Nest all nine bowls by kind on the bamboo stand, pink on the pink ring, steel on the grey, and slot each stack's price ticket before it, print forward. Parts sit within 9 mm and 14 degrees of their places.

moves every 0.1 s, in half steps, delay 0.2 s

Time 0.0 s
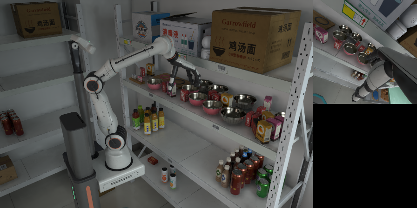C526 R531638591500600499585501552136t521485675i530648677m506649678r482650673l460647646e413621568

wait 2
Re496492499
R500502500e490482501
Re486474500
Re486470500
Re486468500
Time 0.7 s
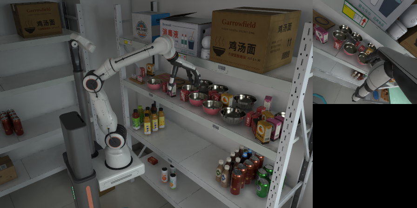C526 R531639591499600499585501552136t521485675i530648677m506649678r482650673l460647646e412617568

Re486468500
Re487470501
R501498498e490474501
Re493478500
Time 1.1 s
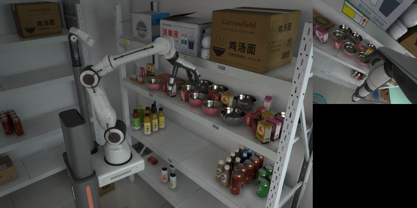C526 R531639591499600499585501552136t521484675i530648677m506649678r482650673l460647646e409611568

R500498500
R498498499
hold
hold
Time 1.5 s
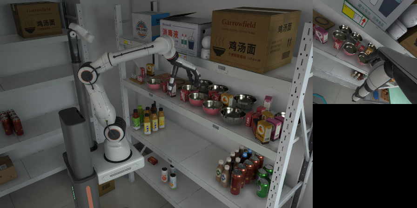C526 R531639591499600499585501552136t521484675i530648677m506649678r482650673l460647646e408608568

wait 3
Ri501500500m501500500r500482502l500495503
Ri503500500m502500500r500445491l503462510
Ri503500500m503500500r502414454l509421491
Rr504430429l510417449
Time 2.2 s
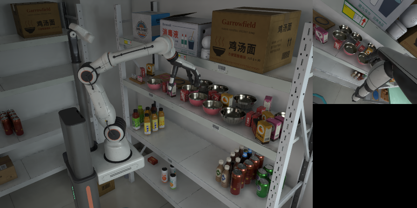C526 R531638591500600499585501552136t521485675i530648677m506649678r482638674l460643648e408608568

Rr502470439l505452434
Rr501495471l501491455
Ri501500500r501500493l500503482
Rt500501500i501497501m500499500r501500494l501501493
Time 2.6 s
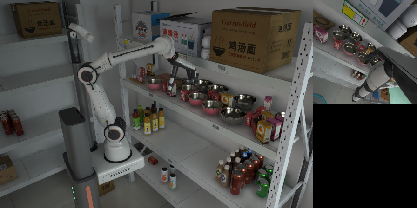C526 R531638591500600499585501552136t521484675i533648677m509649678r485557602l469553596e408608568

R508502496500504500500t500506501i500491501m500493500
R517506489499510502500t500511501i500486501m500488500
R525512481499518502500t500515501i500488500m500488500
R533514476500524500500t500513500i500490499m500488500
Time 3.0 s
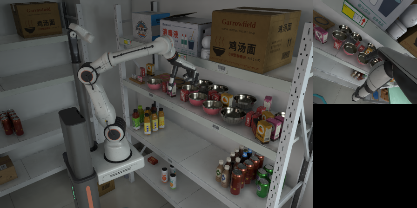C526 R532639591500600499586501550133t522488676i533641678m509645678r486557595l470555585e409608568

R539516471500528500500t500512500i500489500m500488500
R544518467500532500500t500513500i500488500m500488500
R547518462499534497500t500513500i500487500m500488500
R547516462500534493500t500512500i500488500m500488500
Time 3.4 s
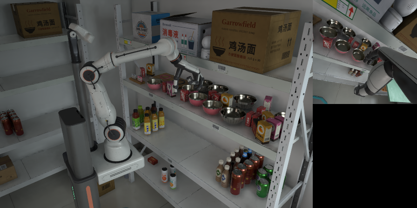C526 R539642585498600500594502533100t522505676i534626678m509628678r486557594l470555585e412607568

R545514461499534490500t500510500i500488500m500488500
R547514459499536487500t500510500i500488500m500488500
R547512459500536486500t500509500i500488500m500488500
R544508459501534484500t500509500i500488500m500488500
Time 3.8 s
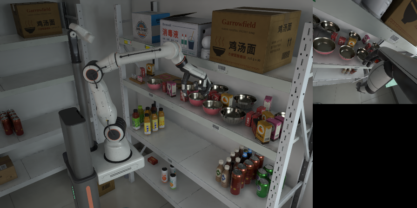C526 R550646577502600500600498508069t522520677i534610678m509613678r486557594l470555585e415606568

R542506458501532481500t500509500i500495500m500488500
R543506457500530478500t500509500i500495500m500495500
R543506457499528476500t500508500i500497500m500495500
R544504455501528474500t500503499i500495499m500497499r500500499l500500499
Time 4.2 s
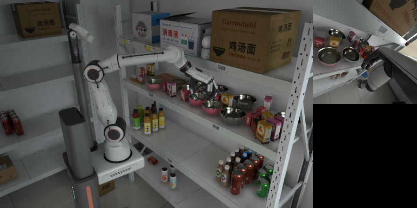C526 R560648568513599500598487483044t522532677i534598678m509597678r486557594l470555585e416606568

R547502452500526471500t500499500i500499500m500499500l501500500
R548502450499522468500t499500500m500499500l501500500
R546500449497516465500t500509499i500497500m500496499r500500498l500500498
R546498449496510463500t500502500i500499500m500499500r499500500l499500500
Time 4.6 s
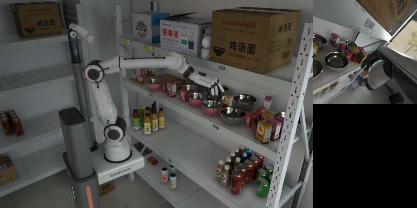C526 R572648557531595497588470464037t522536676i534594678m509595678r486557594l470555584e417606569

R544496452494502465500i500501500m500501500l500500501
R539498456494496470500t500497501i500502500r500500501
R530498462492490476500
R522496471492486483500
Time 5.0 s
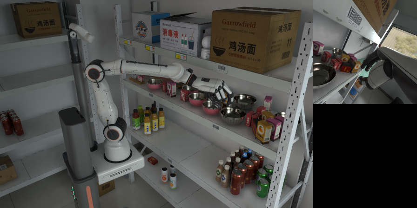C526 R583648547553585493577449461034t521539676i534594678m509594678r486557594l470555584e419605570

R518490473491486484500
R516490472492484487500
R512492474491480492500
R508492477490474501500
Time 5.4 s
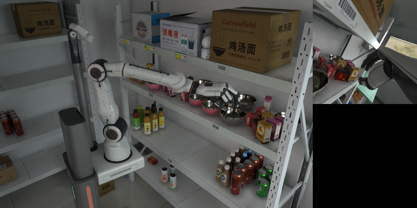C526 R589647541564577494573438472034t521538677i534594678m509595678r486557594l470555585e422605571

R503494478488470504500
R499500480487466508500
R495500482491470511500
R492496487492478512500
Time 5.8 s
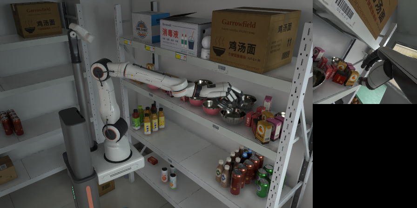C526 R590646537564577500576436492034t521538677i534594678m509595678r486557594l470555585e428604570

R491498489495484511500
R493498493497488508500
R494500494498492506500
hold
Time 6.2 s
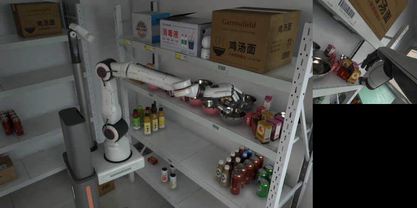C526 R588646534557582506582443507034t521538677i534594678m509595678r486557594l470555585e433604569

hold
R499498502
hold
hold
hold
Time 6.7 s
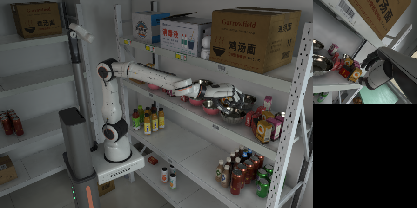C526 R588646534555583507582444510034t521538677i534594678m509595678r486557594l470555585e434604568

hold
R499498502
hold
hold
R497498501
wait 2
R494502516500498500500
R491504532499494497500
R484506549499490497500
R482508560499488497500
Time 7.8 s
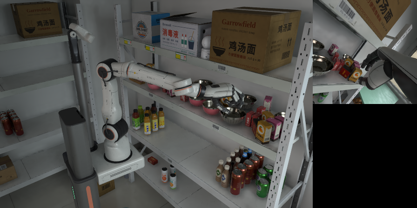C526 R587647536555583507582444511034t521538677i534594678m509595678r486557594l470555585e432604569

R477512574501484496500
R475514582501482496500
R472516589502482497500
R472516592502480497500
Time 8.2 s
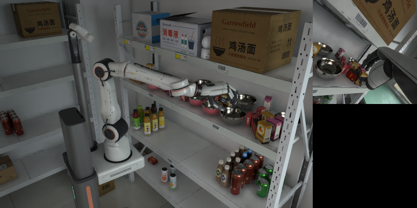C526 R583649550557581513579441519034t521538677i534594678m509595678r486557594l470555585e426604572

R472518592503478495500
R472520589503480495500
R472522589503480495500
R474524590502478497500
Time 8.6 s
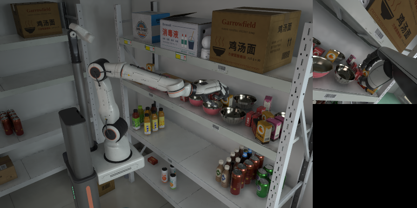C526 R577652570558579521573438529034t521538677i534594678m509595678r486557594l470555585e419605572

R475528589502478497500
R475532584504480498500
R477538578504482498500
R481544564504484498500
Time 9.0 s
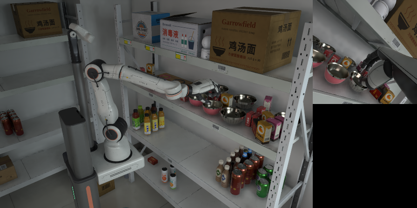C526 R572658590556577530566436539034t521538677i534594678m509595678r486557594l470555585e416606571

R486546546503488499500
R492546531503492499500
R495536518
R496528509500496500500
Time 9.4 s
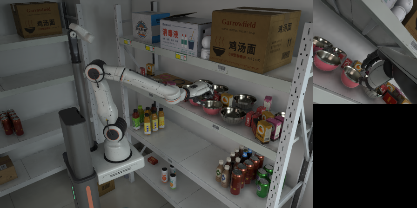C526 R568667603554576536562435544034t521538677i534594678m509595678r486557594l470555585e419605569

R498514503
hold
R498498499502500501500
hold
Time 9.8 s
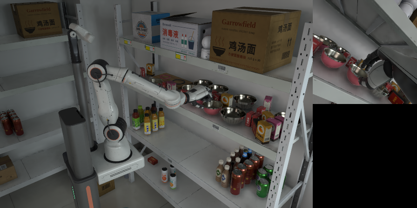C526 R567672606554575538560434545034t521538677i534594678m509595678r486557594l470555585e421605569

hold
R500500500
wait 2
R503514499t500504500i500498500m500498500
R504528501t500506500i500496500m500496500
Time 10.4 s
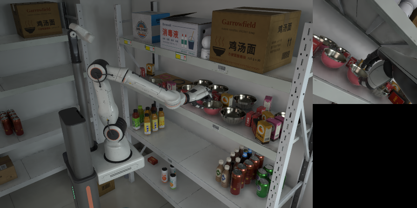C526 R567672606553575538561434545034t521538677i534594678m509595678r486557594l470555585e421605569

R505532503t500506500i500496500m500496500
R502526501t500505500i500496500m500496500
R500518500t500505500i500496500m500496500
R500510500t500505500i500496500m500496500
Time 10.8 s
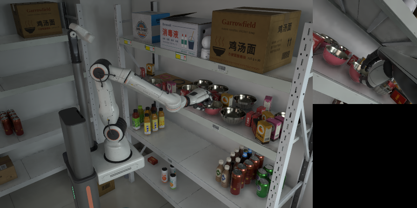C526 R568678606553576538561434545024t522545677i534590678m509590678r486557594l470555585e425604569

R500504500t500505500i500496500m500496500
Rt500505500i500495500m500496500
Rt500505500i500495500m500496500
Rt500505500i500495500m500496500
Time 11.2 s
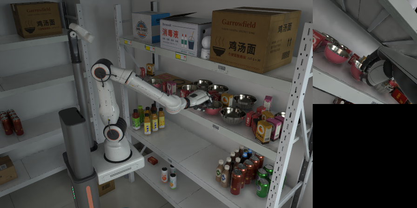C526 R568680606553575538561434545012t522551677i534584678m509585678r486557594l470555585e425604569

Rt499500500i500495500m500496500
Ri500500499m500495500
Rt500506498i499498499m500499499r500500499l500500499
Rt501512497i499498499m500499499r500500496l500501497
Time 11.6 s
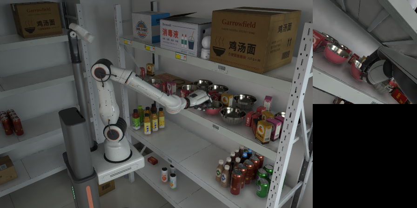C526 R568680606553576538561434545008t521551677i534580678m509581678r486557594l470555585e425604569

Rt501515496i499495499m500498498l501500496
Rt501512496i499494498m500495497r500500496l501501496
R498498499i499493498m500494497r500500496l501501496
Rr500500496
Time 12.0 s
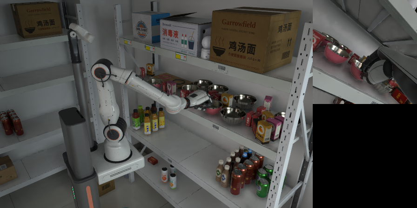C526 R568680606553576538561435545004t521556676i533581678m509582678r486557590l470556581e425604569

R498490499r500501496l500501497
R498482499i499496499r500501496l500501497
R498474499
R498472499r499501496l500501497
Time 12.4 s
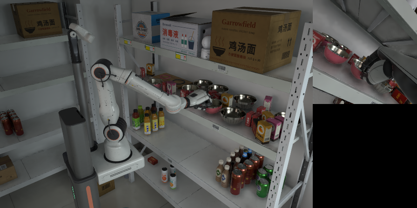C526 R568678606553576538561435545004t521555676i533579678m509581677r486558585l470558576e424604569

R500476500
R500486500
R500494500i499495498r500502498l500501498
hold
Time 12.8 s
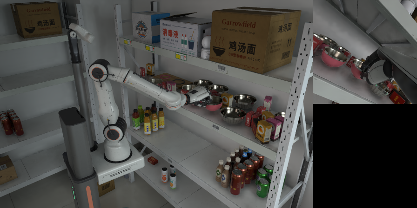C526 R568674606553576538561435545004t521556676i533580678m509581677r486558581l469559574e422605569

hold
R494482506501500498500
R490464515502502497500
R485452531503502492500
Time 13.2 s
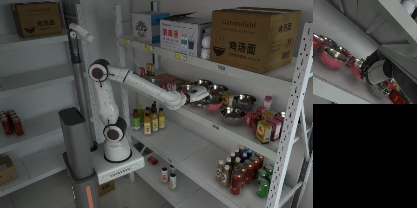C526 R568673606553575538561434545003t521556676i533579678m509581677r486560580l469560572e421605569

R478452548504502491500
R470456567504502491500
R465460582505502489500
R461470592507498490500
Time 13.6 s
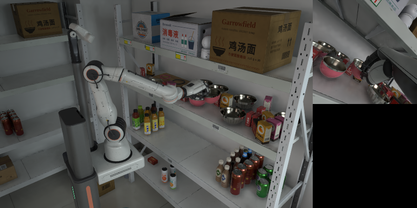C526 R564663617558572539558430542003t521556676i533579678m509581677r486560580l469560572e412607567

R459478595507496493500
R460486593506494494500
R459488598505490496500
R459492598506490499500
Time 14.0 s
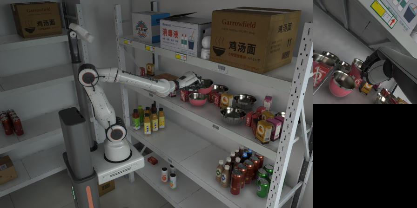C526 R555657637561567542553426540003t521556676i533579678m509581677r486560580l469560572e408608559

R461492599506490499500
R460494596504488501500
R460494596504488501500
R459496598503488499500
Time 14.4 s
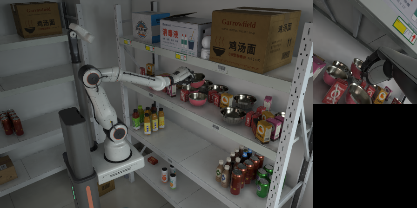C526 R546656659558566548551425542003t521556676i533579678m509581677r486560580l469560572e414607555

R461496599503490499500
R462498597503490502500
R460498596503490502500
R459498598502492501500
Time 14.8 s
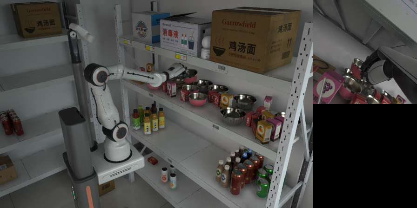C526 R538656681554566552549425545003t521556676i533579678m509581677r486560580l469560572e423605557

R459498598502492501500
R460500596501494503500
R460498596501494503500
R457498597
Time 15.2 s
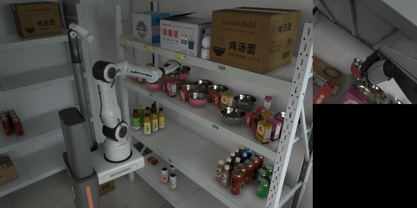C526 R529656702550567555548426547003t521556676i533579678m509581677r486560580l469560572e432604565

R457500597499496502500
R459502598499498502500t502510498i500496499m499494498r499501499
R460500596499498502500
R460502596498500503500
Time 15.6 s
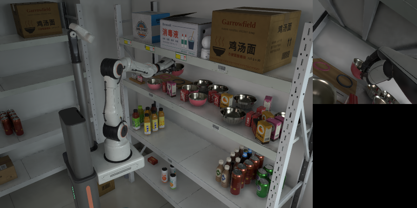C526 R519657724547570554548428550003t522556676i533579678m509581677r486560579l469560572e438605578

R460504596498500503500
R460508596496500502500
R460512593496502502500
R463518588496504502500
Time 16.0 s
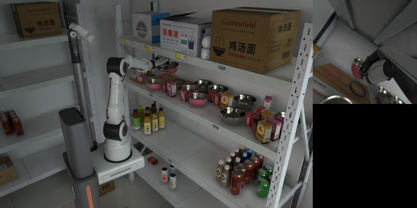C526 R510660745545573551551432553003t522556677i534580678m509581677r485561579l469560572e441608594

R470524578493504503500
R478530562496502502500
R484532542497502501500
R492528523499502502500
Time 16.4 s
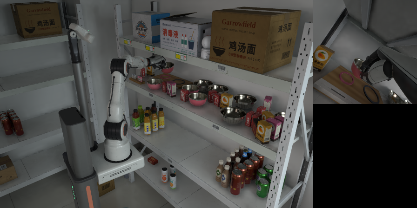C526 R502666763544577546554437555003t522556677i534580678m509581678r485561579l469560572e442615611

R497520512
R501510503501500498500
hold
hold
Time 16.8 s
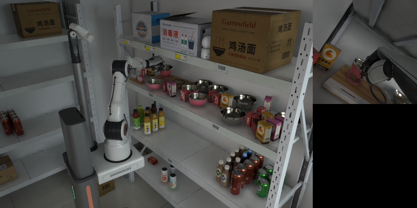C526 R501672767544578544555438556003t522556677i534580678m509581678r485561579l469560572e442618616

hold
hold
hold
hold
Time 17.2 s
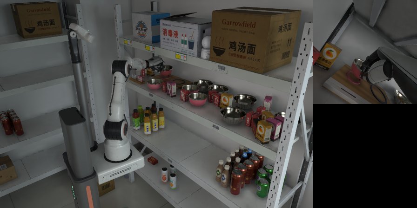C526 R501672767544578544555438556003t522556677i534580678m509580677r485561579l469560572e442618616

R500494493
hold
hold
hold
R498502499499500502500
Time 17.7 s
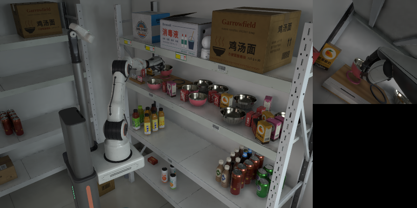C526 R501671767544578544555438556003t522556677i534580678m509580677r485561579l469560572e442618616

R494506501497500505500
R494510501
R496512499499500502500
R498512499t500510496i499495498m500496498
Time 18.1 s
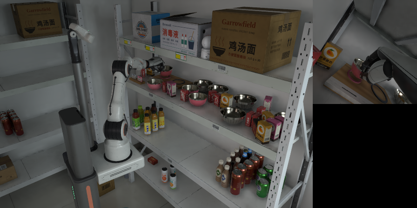C526 R500673767542580543556440557003t522556677i534580678m509580677r485561579l469560572e442619617

R499510497
R499506497
R499502497
hold
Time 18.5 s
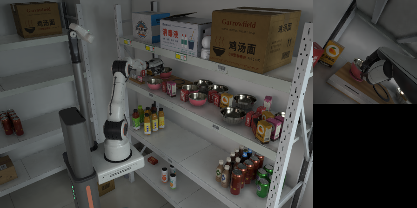C526 R500676768542580543557440557003t522555676i534579678m509581677r485561579l469560572e442619617

R499498494502500501500
R499496494
hold
Rt500508498i500497499m500496498
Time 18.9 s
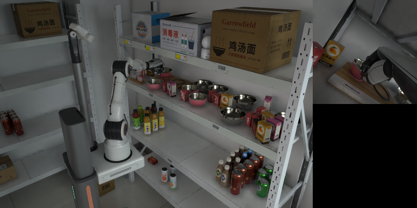C526 R500676767541580543557440557003t522555676i534579678m509581677r485561579l469560572e442619617

R499498497t500503499i500499499m500499499
Rt500499500i500501500m500501500
Rt500499500i500501500m500501500
Rt500498500i500502500m500502500
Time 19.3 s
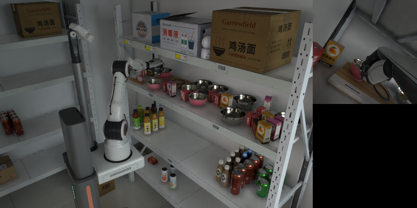C526 R500676768541580543557440557005t522555677i534580678m509582678r485561579l469560572e442619617

Rt500498500i500502500m500502500
Rt500493500i500506500m500506500r500499502l500499502
Rt500488500i500511500m500511500
Rt500488500i500511500m500510500r500497509l501497507
